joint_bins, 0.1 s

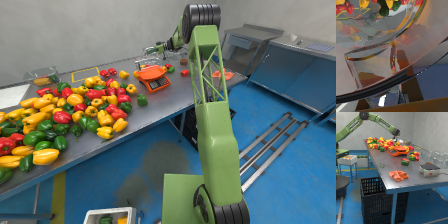R joints -10 46 73 79 82 70, 960 405 1121, -15 96 -23, -98 -12 13, 21. Torso joints 528. Base. Camera 20 198 1449, 68 3 -73, 4 -100 0

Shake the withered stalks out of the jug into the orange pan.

125 136 116 137 134 128 3 128 128 128 128
